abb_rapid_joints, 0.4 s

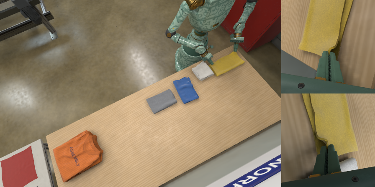R joints -5 32 -31 112 27 -43 -50, 396 -150 833, 64 40 -66, 70 3 71, 3. L joints 10 40 -56 113 5 -49 -9, 384 119 834, 67 -35 -66, -71 -2 -71, 2. Torso joints 409. Base. Camera 879 -990 2189, -36 8 -93, 43 90 -9
T_ROB_R: MoveAbsJ [-5.0,32.1,-30.7,111.6,26.6,-43.4,-50.0], vmax, fine, tool0;
T_ROB_R: g_MoveTo 3.1;
T_ROB_L: MoveAbsJ [9.6,40.2,-56.5,113.4,5.0,-49.3,-9.3], vmax, fine, tool0;
T_ROB_L: g_MoveTo 2.1;
Set_torso [408.9];
Set_base [0.0,0.0,0.0];

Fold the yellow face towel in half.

T_ROB_R: MoveAbsJ [-5.0,32.2,-30.7,111.9,26.8,-43.8,-49.8], vmax, fine, tool0;
T_ROB_R: g_MoveTo 18.1;
T_ROB_L: MoveAbsJ [9.6,40.3,-56.4,113.7,5.2,-49.7,-9.3], vmax, fine, tool0;
T_ROB_L: g_MoveTo 17.1;
Set_base [0.0,0.1,0.0];
